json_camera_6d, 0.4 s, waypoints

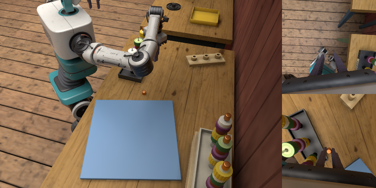R 71 -199 1205, 0 68 73, 64 56 -53, 21. L -292 -553 1376, 1 68 74, 100 6 -7, 40. Base. Camera 870, 0 -68 -73
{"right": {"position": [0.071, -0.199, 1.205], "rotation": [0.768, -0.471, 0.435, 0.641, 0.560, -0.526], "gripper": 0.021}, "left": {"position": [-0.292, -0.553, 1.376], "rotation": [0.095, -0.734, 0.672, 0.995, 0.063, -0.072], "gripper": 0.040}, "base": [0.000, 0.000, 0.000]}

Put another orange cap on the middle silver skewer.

{"right": {"position": [0.020, -0.302, 1.184], "rotation": [0.684, -0.532, 0.499, 0.729, 0.501, -0.466], "gripper": 0.000}, "left": {"position": [-0.292, -0.553, 1.376], "rotation": [0.095, -0.734, 0.673, 0.995, 0.062, -0.072], "gripper": 0.040}, "base": [0.000, 0.000, 0.000]}
